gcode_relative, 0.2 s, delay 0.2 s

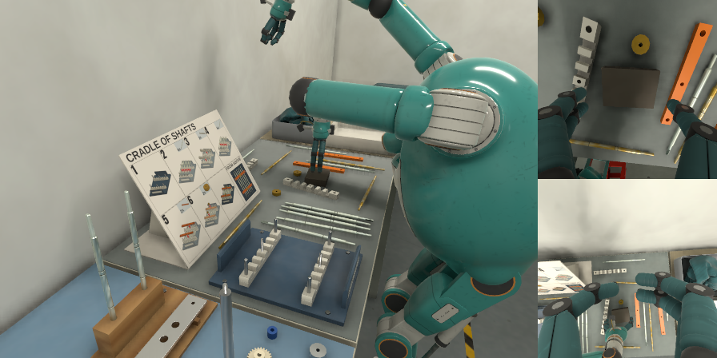R 632 -219 445, 42 -1 -91, 0 -100 0, 20, tips 0 -19 129, 12 18 131, -12 18 131. L 405 -158 75, 0 0 -100, 12 -99 0, 111, tips 0 65 146, 12 -63 147, -12 -63 147. Base. Camera 128 962 554, 35 -83 -43, -92 -39 1

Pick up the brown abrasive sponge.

T1 G91 G1 X0.0 Y0.0 Z0.0 A0.0 B0.0 C0.0 S19.8
T2 G91 G1 X0.8 Y-2.0 Z-22.3 A0.0 B0.0 C-0.5 S111.6
